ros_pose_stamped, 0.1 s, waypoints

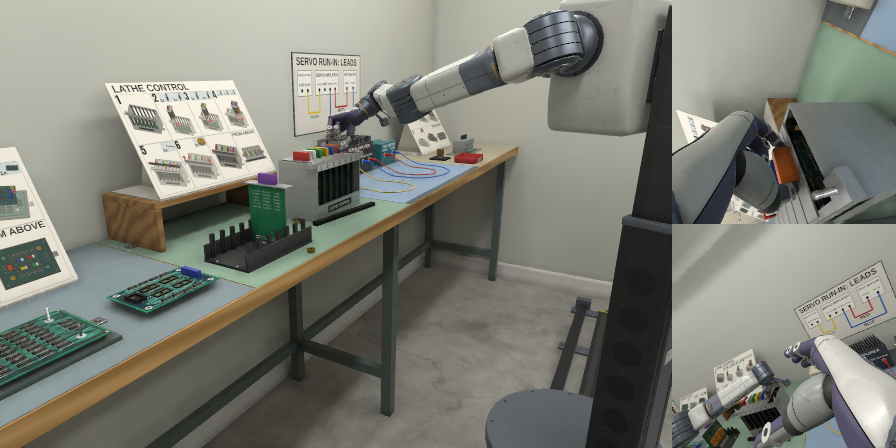R 464 -206 1234, 2 97 -23, 95 5 32, 96, tips 15 -12 123, 21 106 124, 4 106 125, -13 107 122, -28 104 102. L 718 257 999, -22 62 -75, -94 -34 -1, 26, tips 11 -20 124, 14 -76 125, 7 -45 62, -10 -43 56, -22 -42 51. Base. Camera -468 1159 1216, 76 -58 -29, -61 -79 -1
right_pose: {position: {x: 0.4642, y: -0.2062, z: 1.2342}, orientation: {x: -0.461, y: -0.633, z: -0.511, w: 0.355}}
right_gripper: {position: 0.0960}
right_thumb: {thumb_x: 0.0149, thumb_y: -0.0121, thumb_z: 0.1231}
right_index: {index_x: 0.0211, index_y: 0.1057, index_z: 0.1242}
right_middle: {middle_x: 0.0039, middle_y: 0.1063, middle_z: 0.1253}
right_ring: {ring_x: -0.0125, ring_y: 0.1067, ring_z: 0.1216}
right_little: {little_x: -0.0281, little_y: 0.1044, little_z: 0.1022}
left_pose: {position: {x: 0.7179, y: 0.2570, z: 0.9992}, orientation: {x: -0.768, y: 0.534, z: 0.286, w: 0.207}}
left_gripper: {position: 0.0256}
left_thumb: {thumb_x: 0.0106, thumb_y: -0.0201, thumb_z: 0.1236}
left_index: {index_x: 0.0136, index_y: -0.0760, index_z: 0.1249}
left_middle: {middle_x: 0.0067, middle_y: -0.0453, middle_z: 0.0625}
left_ring: {ring_x: -0.0100, ring_y: -0.0434, ring_z: 0.0557}
left_little: {little_x: -0.0221, little_y: -0.0419, little_z: 0.0509}
base: {forward: 0.0000, left: 0.0000, turn_left: 0.000}

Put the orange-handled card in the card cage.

right_pose: {position: {x: 0.4694, y: -0.2045, z: 1.2320}, orientation: {x: -0.460, y: -0.633, z: -0.511, w: 0.357}}
right_thumb: {thumb_x: 0.0149, thumb_y: -0.0120, thumb_z: 0.1231}
left_pose: {position: {x: 0.7190, y: 0.2583, z: 1.0044}, orientation: {x: -0.767, y: 0.539, z: 0.285, w: 0.201}}
left_gripper: {position: 0.0106}
left_thumb: {thumb_x: 0.0184, thumb_y: -0.0581, thumb_z: 0.1106}
left_index: {index_x: 0.0206, index_y: -0.0356, index_z: 0.1100}
left_middle: {middle_x: 0.0067, middle_y: -0.0453, middle_z: 0.0624}
left_ring: {ring_x: -0.0101, ring_y: -0.0436, ring_z: 0.0556}
left_little: {little_x: -0.0213, little_y: -0.0410, little_z: 0.0510}
